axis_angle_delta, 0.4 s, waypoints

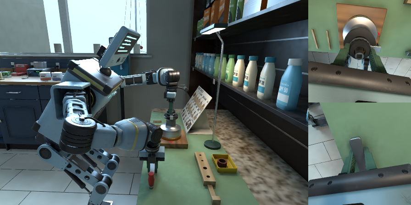R 448 -325 17, 1 14 -99, 100 -1 1, 22. L 546 -3 207, 0 0 -100, -14 -99 0, 47. Base. Camera 480 -1055 559, -3 96 -28, 100 4 1

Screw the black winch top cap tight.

right position: 0.0 0.0 0.0; rotation: -0.47 0.24 0.85 0.5; gripper: 0.0
left position: 0.1 0.1 -0.1; rotation: -0.02 0.00 -1.00 43.7; gripper: 3.8
base: -0.1 0.0 0.0
